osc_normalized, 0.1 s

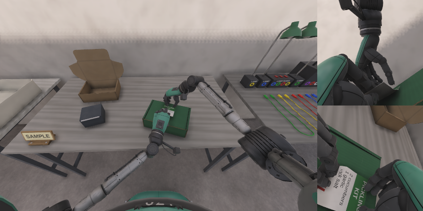R 582 -75 890, 1 -2 -100, 47 88 -1, 26, tips 15 26 124, 21 67 125, 4 68 125, -12 68 122, -27 70 109. L 499 -49 898, 82 -23 -52, -49 19 -85, 0, tips 15 -40 124, 20 -50 125, 4 -51 125, -12 -46 120, -28 -49 109. Base. Head 0 43. Camera 106 1 1377, 69 0 -72, 0 -100 0

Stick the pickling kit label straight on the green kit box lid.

[0.000, 0.005, -0.034, 0.006, -0.002, 0.001, 0.45, 0.000, 0.000, 0.000, 0.000, 0.000, 0.000, 0.000, 0.000, 0.000, 0.000, 0.000, 0.000, 0.000, 0.000, 0.000, 0.000, 0.000, 0.000, 0.000, 0.000, 0.000, 1.00, 0.000, 0.000, 0.000, 0.000, 0.000, 0.000, 0.000, 0.000, 0.000, 0.000, 0.000, 0.000, 0.000, 0.000, 0.000, 0.000, 0.000, 0.000, 0.000, 0.000]
